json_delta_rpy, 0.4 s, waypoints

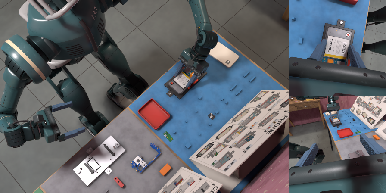R 287 -232 201, 35 88 -32, 94 -30 18, 110. L 430 194 37, -4 -56 -83, -100 6 1, 57. Base. Camera 791 -321 1400, -29 24 -93, 73 68 -5

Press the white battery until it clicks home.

{"right": {"position": {"x": 0.2, "y": 0.0, "z": -0.2}}, "left": {"position": {"x": 0.0, "y": 0.0, "z": 0.5}, "grip": 0.65}}
